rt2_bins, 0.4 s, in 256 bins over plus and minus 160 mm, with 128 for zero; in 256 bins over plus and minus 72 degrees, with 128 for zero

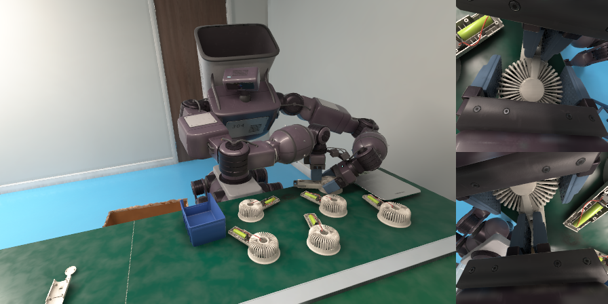R 550 181 55, 1 2 -100, 88 -48 0, 8. L 569 215 27, -38 -71 -59, -88 47 -1, 82. Camera 1324 -365 522, -91 23 -36, 27 96 -7

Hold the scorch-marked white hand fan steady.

0 128 128 126 129 128 128 114 127 126 121 126 129 129 61
